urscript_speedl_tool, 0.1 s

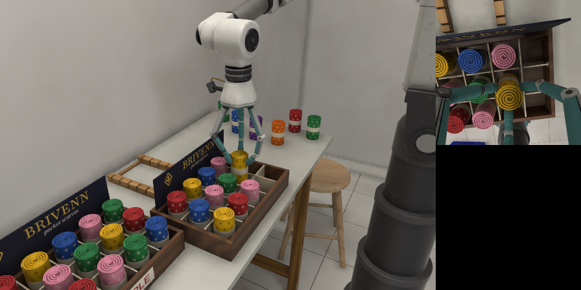R 44 421 745, 1 100 1, 93 -2 36, 38, tips 0 -24 199, 22 13 200, -22 13 199. Base. Camera 531, -1 46 89, 100 2 0

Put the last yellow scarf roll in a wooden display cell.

speedl(in_tool([0.007, -0.004, 0.085, 0.00, 0.00, 0.00]), a=5)
rq_move(221)
set_thumb([0.000, 0.000, 0.000])
set_index([0.000, 0.000, 0.000])
set_middle([0.000, 0.000, 0.000])
set_base([0.000, 0.000, 0.00])
